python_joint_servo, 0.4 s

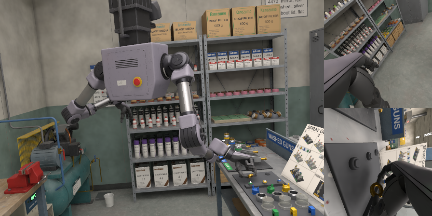R joints -28 13 90 -48 -75 59, 177 -501 38, -48 -49 -73, 66 -75 6, 16, tips 15 25 108, 23 67 110, 5 45 63, -12 43 55, -28 40 51. L joints -15 48 137 28 -76 34, 400 362 283, 0 0 -100, -100 0 0, 96, tips 15 12 123, 26 -105 124, 5 -106 125, -16 -106 122, -40 -102 103. Torso joints 654. Base. Camera -1134 -683 583, 89 44 -13, 43 -90 -8
right.servo_j([-0.492, 0.220, 1.578, -0.836, -1.301, 1.031])
right.gripper.move(0.016)
right.move_thumb(0.015, 0.025, 0.108)
right.move_index(0.023, 0.067, 0.110)
right.move_middle(0.005, 0.045, 0.063)
right.move_ring(-0.012, 0.043, 0.055)
right.move_little(-0.028, 0.040, 0.051)
left.servo_j([-0.269, 0.830, 2.393, 0.481, -1.332, 0.590])
left.gripper.move(0.096)
left.move_thumb(0.015, 0.012, 0.123)
left.move_index(0.026, -0.105, 0.124)
left.move_middle(0.005, -0.106, 0.125)
left.move_ring(-0.016, -0.106, 0.122)
left.move_little(-0.040, -0.102, 0.103)
torso.move(0.654)
base.move(0.000, 0.000, 0.000)

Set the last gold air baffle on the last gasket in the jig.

right.servo_j([-0.373, 0.144, 1.356, -1.087, -1.386, 0.956])
right.gripper.move(0.001)
right.move_thumb(0.016, 0.029, 0.107)
right.move_index(0.022, 0.063, 0.108)
right.move_ring(-0.012, 0.042, 0.056)
right.move_little(-0.027, 0.040, 0.051)
left.servo_j([-0.268, 0.830, 2.393, 0.482, -1.331, 0.590])
